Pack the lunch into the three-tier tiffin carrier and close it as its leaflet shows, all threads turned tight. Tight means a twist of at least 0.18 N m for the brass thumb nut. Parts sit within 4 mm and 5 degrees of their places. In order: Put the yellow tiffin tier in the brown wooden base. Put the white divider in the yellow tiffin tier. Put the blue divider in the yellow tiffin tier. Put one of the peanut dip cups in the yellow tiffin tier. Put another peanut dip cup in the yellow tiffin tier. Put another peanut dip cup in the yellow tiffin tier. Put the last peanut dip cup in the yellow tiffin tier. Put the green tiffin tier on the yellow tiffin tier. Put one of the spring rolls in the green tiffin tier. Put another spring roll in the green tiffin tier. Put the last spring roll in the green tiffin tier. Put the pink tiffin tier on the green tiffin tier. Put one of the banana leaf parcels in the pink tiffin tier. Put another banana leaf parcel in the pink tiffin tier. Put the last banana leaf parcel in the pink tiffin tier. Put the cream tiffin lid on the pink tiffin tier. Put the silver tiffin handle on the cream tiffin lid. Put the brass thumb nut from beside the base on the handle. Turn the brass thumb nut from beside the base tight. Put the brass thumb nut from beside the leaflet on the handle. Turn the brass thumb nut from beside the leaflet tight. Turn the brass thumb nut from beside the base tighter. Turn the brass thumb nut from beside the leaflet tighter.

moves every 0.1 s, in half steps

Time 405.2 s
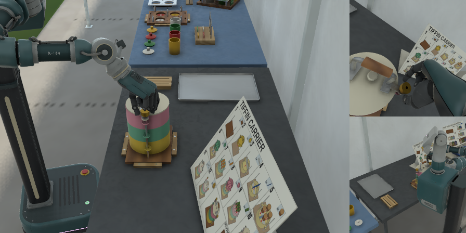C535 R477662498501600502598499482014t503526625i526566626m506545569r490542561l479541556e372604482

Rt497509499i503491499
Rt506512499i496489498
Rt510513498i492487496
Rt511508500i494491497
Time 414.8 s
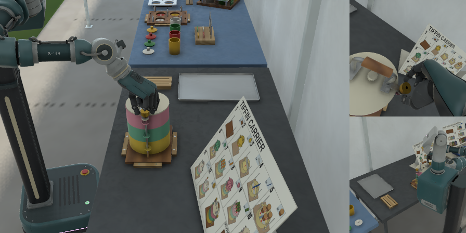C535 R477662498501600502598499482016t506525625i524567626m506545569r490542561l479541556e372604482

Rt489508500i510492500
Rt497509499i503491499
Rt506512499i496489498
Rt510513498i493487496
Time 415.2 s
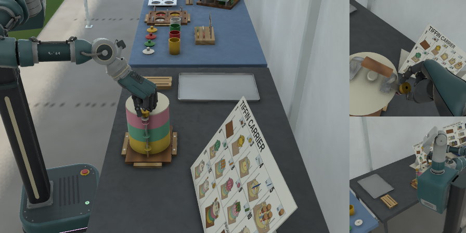C535 R477662498501600502598499482002t500534624i529557625m506545569r490542561l479541556e372604482

Rt511507500i494491497
Rt511507500i495492497
Rt512507499i495492497
Rt512508498i494492496
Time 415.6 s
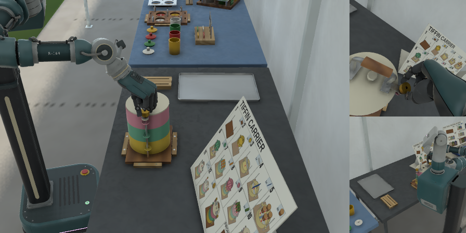C535 R477662498501600502598499482004t503533625i527559626m506545569r490542561l479541556e372604482

Rt512508497i493492496
Rt513509497
Rt512511497i494490496
Rt511512496
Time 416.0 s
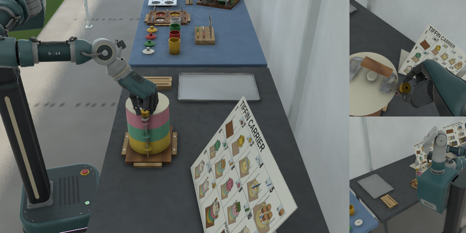C535 R477662498501600502598499482011t510528625i519563626m506545569r490542561l479541556e372604482

Rt510513496i497488496
Rt504499500i497501500
Rt502497500i498504500
Rt501496500i499505500
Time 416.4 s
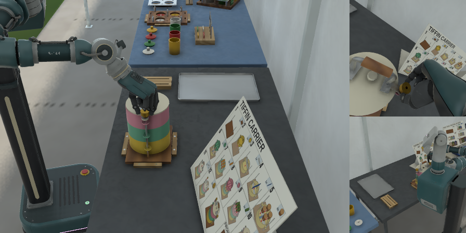C535 R477662498501600502598499482015t514526625i515566626m506545569r490542561l479541556e372604482

Rt497497500i504503500
R498500501t491500500i510499500
Rt486505500i514495500
Rt486508500i513492500
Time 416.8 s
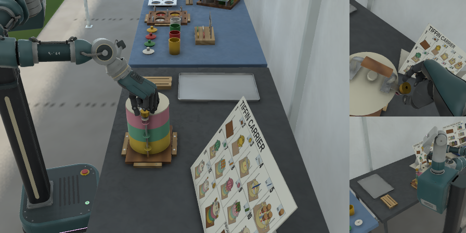C535 R477662498501600502598499482014t503526625i527565626m506545569r490542561l479541556e372604482

Rt493509499i506492499
Rt502511499i498490498
Rt510513499i493488497
Rt512508500
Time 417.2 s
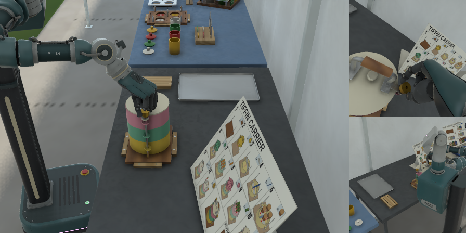C535 R477662498501600502598499482002t500534624i529558625m506545569r490542561l479541556e372604482

hold
Rt511507499i495492497
Rt512508498i494492496
Rt512508498i493491496
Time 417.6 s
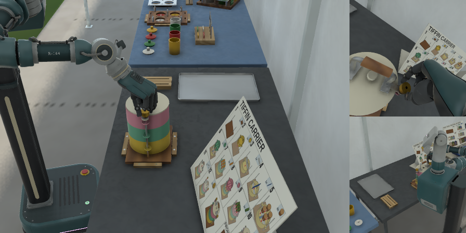C535 R477662498501600502598499482006t503532625i526560626m506545569r490542561l479541556e372604482

Rt513509497i493491495
Rt513510497i494490496
Rt513512497i495489496
Ri496488496
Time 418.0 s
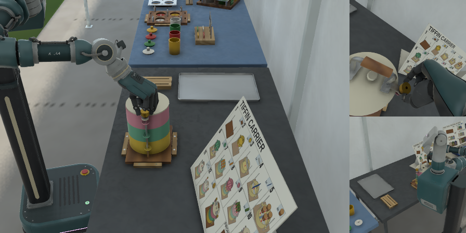C535 R477662498501600502598499482011t510528625i519563626m506545569r490542561l479541556e372604482

Rt506500500i496501500
Rt503498500i497503500
Rt502496499i499504500
Rt499497499i502503499
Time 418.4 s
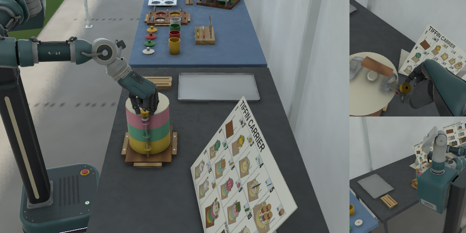C535 R477662498501600502598499482016t514525625i515567626m506545569r490542561l479541556e372604482

Rt493499500i508501500
Rt487503500i513497500
Rt485507500i514493500
Rt490509500i509492500
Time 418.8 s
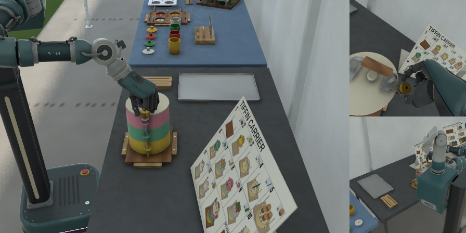C535 R477662498501600502598499482012t500528625i530564626m506545569r490542561l479541556e372604482

Rt499510500i501491499
Rt507512499i494488497
Rt511513498i493487496
Rt511508499i494491497
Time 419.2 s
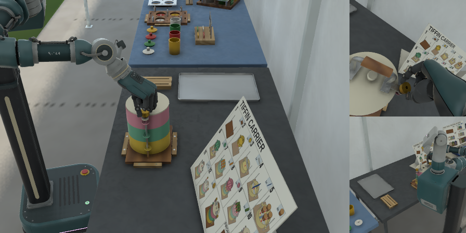C535 R477662498501600502598499482003t501534625i529558625m506545569r490542561l479541556e372604482

Rt511507499
Rt511507499i494492497
Rt512508498i494491496
Rt513509498i493491496
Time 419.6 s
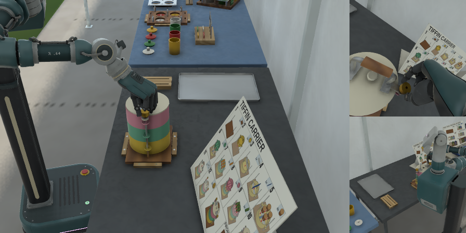C535 R477662498501600502598499482007t504531625i525560626m506545569r490542561l479541556e372604482

Rt513510497i493491496
Rt513511497i494490496
Rt512513496i496489496
Ri498488496
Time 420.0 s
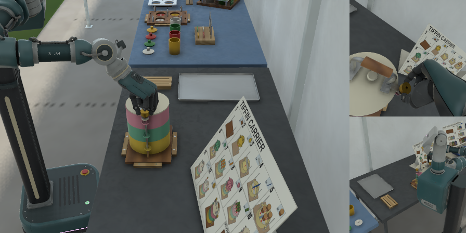C535 R477662498501600502598499482012t512527625i517564626m506545569r490542561l479541556e372604482

Rt504500500i498501500
Rt502497500i499504500
Rt500496500i500504500
Rt495498499i504502499
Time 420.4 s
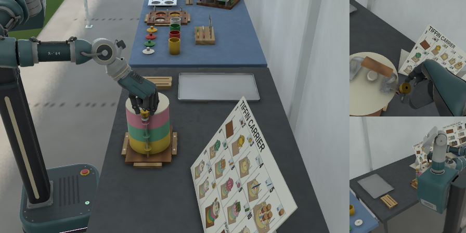C535 R477662498501600502598499482017t514524625i516568626m506545569r490542561l479541556e372604482

Rt489501500i510498500
Rt485506500i514494500
Rt487508500i512493500
Rt496510499i505492499
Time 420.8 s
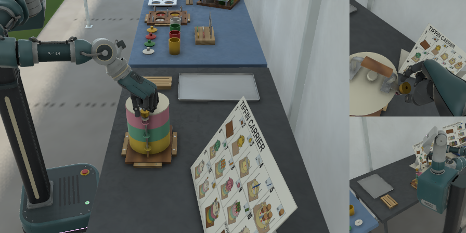C535 R477662498501600502598499482009t498529625i531562626m506545569r490542561l479541556e372604482

Rt505512499i497490498
Rt510513499i493487497
Rt512508500i494490497
Ri494491497
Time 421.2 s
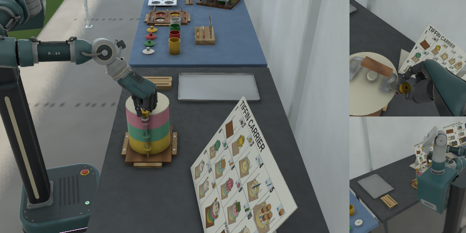C535 R477662498501600502598499482003t501533625i529558626m506545569r490542561l479541556e372604482

Rt511508499
Rt512508498i494491496
Rt513509498i494491496
Rt513509497i493491496
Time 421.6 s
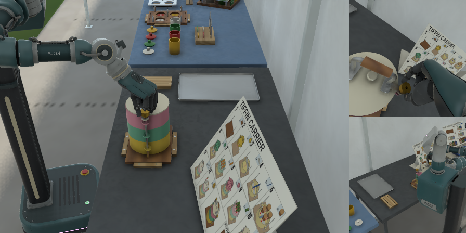C535 R477662498501600502598499482008t504530625i524561626m506545569r490542561l479541556e372604482

Rt513511497i493490496
Rt513512497i494489496
Rt511513496
Rt506500499i497500499
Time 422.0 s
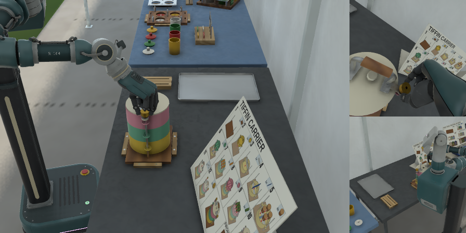C535 R477662498501600502598499482013t513527625i516564626m506545569r490542561l479541556e372604482

Rt503498499i499503499
Rt501497500i499504500
Rt498498500i503503500
Rt491500500i508500500
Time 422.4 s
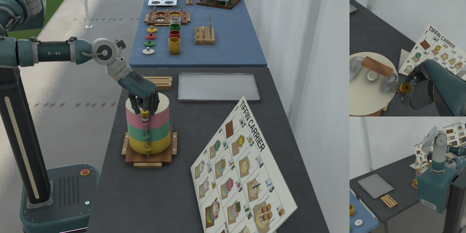C535 R477662498501600502598499482018t513524625i517568626m506545569r490542561l479541556e372604482

Rt486504500i513496500
Rt485508500i513493500
Rt492509500i508492500
Rt501511499i500490498
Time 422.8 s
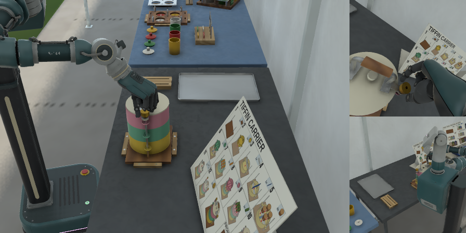C535 R477662498501600502598499482007t498531625i531561626m506545569r490542561l479541556e372604482

Rt509513499i494487497
Rt511512498i493487496
Rt511507500i494491498
Rt512507500i494492497
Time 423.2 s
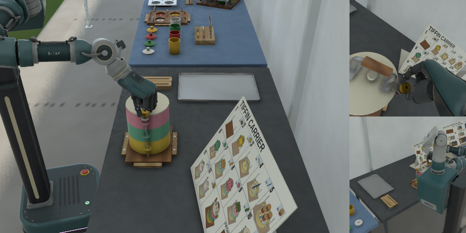C535 R477662498501600502598499482003t501533625i528558626m506545569r490542561l479541556e372604482

Rt512507499
Rt512508498i494491496
Rt512510497i494491496
Rt512510497i493490496
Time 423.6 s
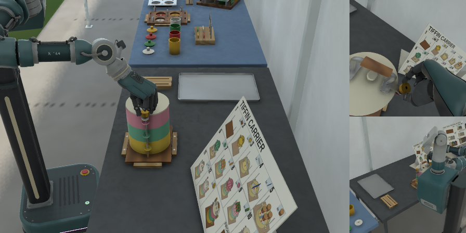C535 R477662498501600502598499482009t507529625i523562626m506545569r490542561l479541556e372604482

Rt512512496
Ri496488496
Rt509513496i498488496
Rt503498500i498502500
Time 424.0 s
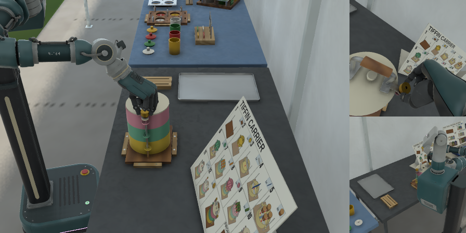C535 R477662497501600502598499482012t514528625i515563626m506545569r490542561l479541556e372604482

Rt501496500i499505500
Rt499496500i501505500
Rt494498500i506502500
Rt488502500i512498500
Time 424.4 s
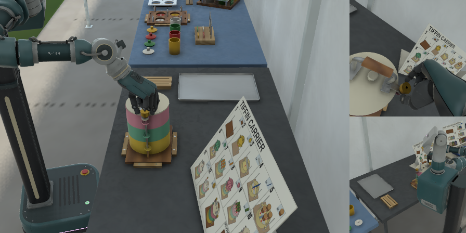C535 R477662498501600502598499482018t511524625i519568626m506545569r490542561l479541556e372604482

R498500501t485507500i514494500
Rt489508499i510492499
Rt497510500i503491499
Rt506512499i496489497
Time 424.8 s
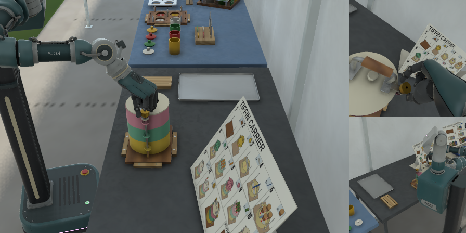C535 R477662498501600502598499482004t499533625i530559625m506545569r490542561l479541556e372604482

Rt510513499i493487497
Rt511508499i494491497
Rt511507499i495492497
Rt511507499i494492497
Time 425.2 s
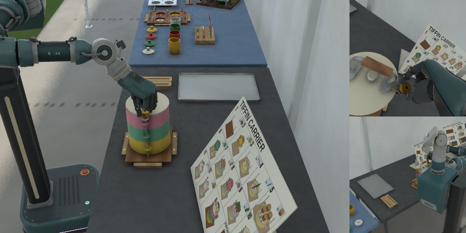C535 R477662498501600502598499482004t502533625i527558625m506545569r490542561l479541556e372604482

Rt512508498i494492496
Rt512509497i494492496
Rt513510497i494491496
Ri494490496
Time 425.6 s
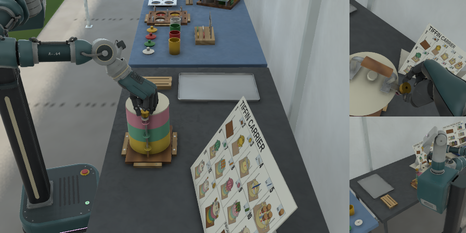C535 R477662498501600502598499482010t508529625i521562625m506545569r490542561l479541556e372604482

Rt511512496i495489496
Rt510513496
Rt504500499i498501500
Rt502497500i499504500
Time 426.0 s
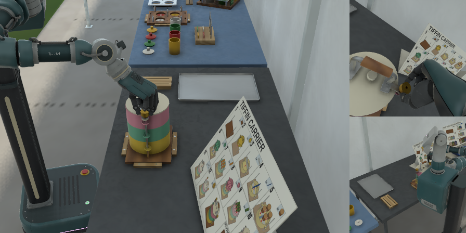C535 R477662498501600502598499482013t514527625i516564626m506545569r490542561l479541556e372604482

Rt500496500i499505500
Rt496497500i503503500
Rt490500500i509500500
Rt486505500i514495500
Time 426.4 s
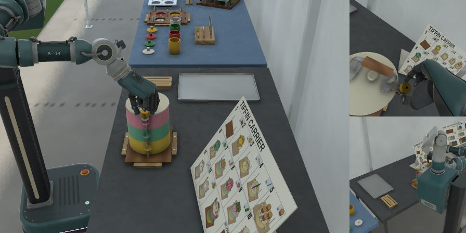C535 R477662498501600502598499482017t508524625i521568626m506545569r490542561l479541556e372604482

Rt486508500i513493500
Rt494509500i507492500
Rt503511499i499490498
Rt509513499i493487497
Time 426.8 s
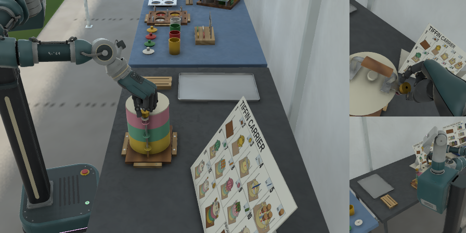C535 R477662498501600502598499482003t500534625i530558625m506545569r490542561l479541556e372604482

Rt512508500
Rt511507499i494491497
Ri495492497
Rt511508498i494492496
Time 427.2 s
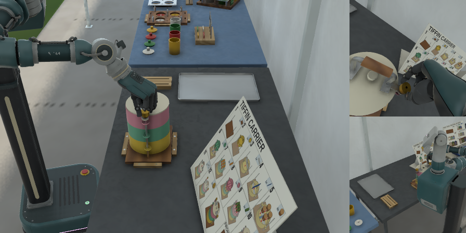C535 R477662498501600502598499482005t503532625i527559626m506545569r490542561l479541556e372604482

Rt512509498i494492496
Rt512509497i493491496
Rt513510497i494490496
Rt512512496i494489496
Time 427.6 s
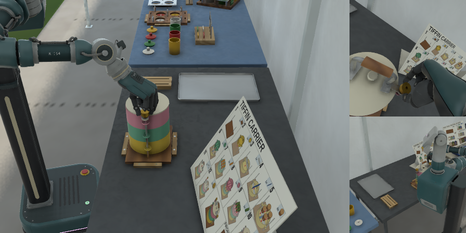C535 R477662498501600502598499482011t509528625i520563626m506545569r490542561l479541556e372604482

Rt511513496
Rt505500500i496501500
Rt503498500i499503500
Rt501496500i499505500
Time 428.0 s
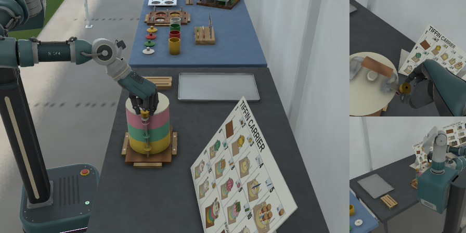C535 R477662498501600502598499482015t514526625i515566626m506545569r490542561l479541556e372604482

Rt499497499i502503499
Rt492499500i507501500
Rt487504500i513496500
Rt485507500i514493500
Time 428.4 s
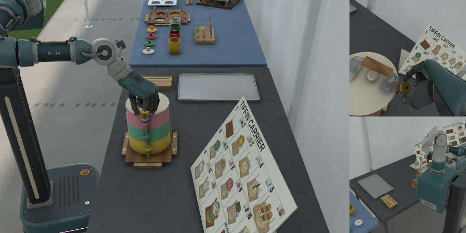C535 R477662498501600502598499482016t505525625i525566626m506545569r490542561l479541556e372604482

Rt490509500i509492500
Rt499510500i501491499
Rt508512499i495488497
Rt511513498i493487496
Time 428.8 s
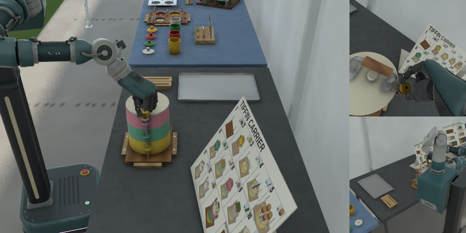C535 R477662498501600502598499482003t500534625i529558625m506545569r490542561l479541556e372604482

Rt511508499i494491497
Rt511507499
Rt512507499i494491497
Rt512508498i494491496
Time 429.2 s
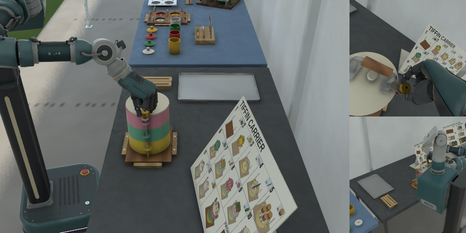C535 R477662498501600502598499482006t503532625i526559626m506545569r490542561l479541556e372604482

Rt513509498i493491496
Rt513510497i493491496
Rt513512497i494490496
Rt512513496i496489496
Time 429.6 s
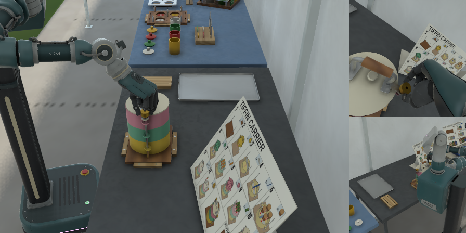C535 R477662498501600502598499482012t510528625i518564626m506545569r490542561l479541556e372604482

Rt510514496i498488496
Rt504499499i497501499
Rt502496500i499504500
Rt500496500
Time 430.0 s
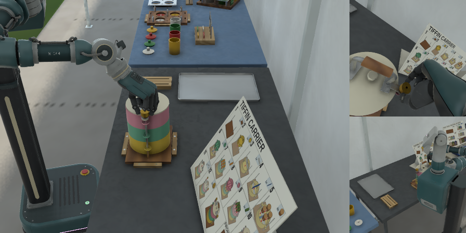C535 R477662498501600502598499482016t514525625i515567626m506545569r490542561l479541556e372604482

Rt495498500i505502500
Rt489502500i511498500
Rt485506500i514494500
Rt487508500i512493500
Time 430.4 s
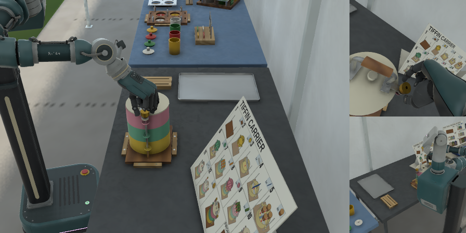C535 R477662498501600502598499482013t502527625i528564626m506545569r490542561l479541556e372604482

Rt495509500i504492499
Rt505512499i497490498
Rt511513498i493487496
Rt512508499i494490497
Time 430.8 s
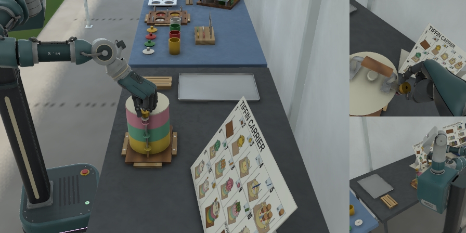C535 R477662498501600502598499482003t501534625i529558625m506545569r490542561l479541556e372604482

hold
Rt511508499i494491497
Rt512508498i494491496
Rt513509498i493491496
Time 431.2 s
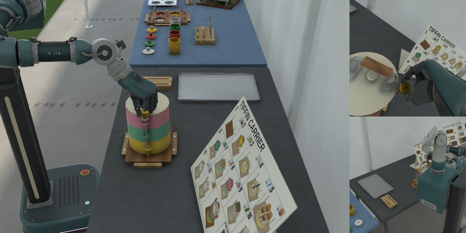C535 R477662498501600502598499482006t503531624i526560626m506545569r490542561l479541556e372604482

Rt513510497i493491496
Rt513511497i493490496
Rt513512497
Rt511513496i496488496
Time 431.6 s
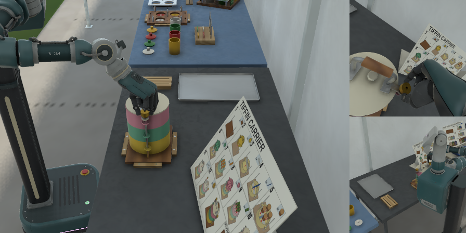C535 R477662498501600502598499482012t511527625i518564626m506545569r490542561l479541556e372604482

Rt505500500i497500500
Rt503498499i498503499
Rt501497499i500504499
R498500501t497498499i503503499
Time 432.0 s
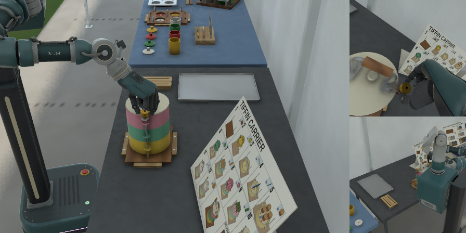C535 R477662498501600502598499482016t515525624i515567625m506545569r490542561l479541556e372604482

Rt491500500i509500500
Rt486504500i513496500
Rt485507500i513493500
Rt492509500i508492500
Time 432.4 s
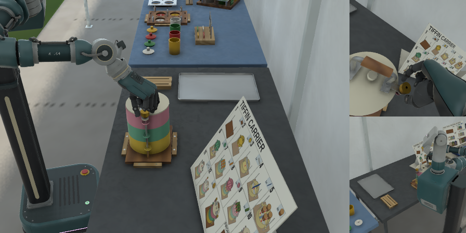C535 R477662498501600502598499482011t499528624i530563625m506545569r490542561l479541556e372604482

Rt501510500i500490499
Rt509513499i494488497
Rt511512499i493487497
Rt511508499i494491497
Rt511508499i494491497
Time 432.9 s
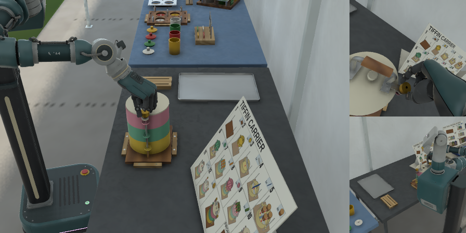C535 R477662498501600502598499482003t501533625i529558626m506545569r490542561l479541556e372604482

Rt512508499
Rt513509498i494491496
Rt513510498i493491496
Rt514511497i493490496
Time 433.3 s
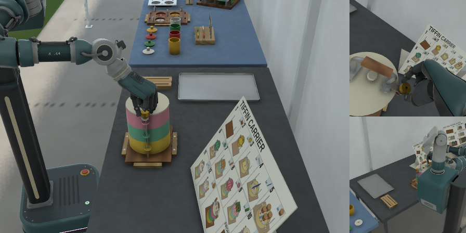C535 R477662498501600502598499482009t505529625i524561626m506545569r490542561l479541556e372604482

Ri494489496
Rt511513496i496488496
hold
Rt503499499i498502499
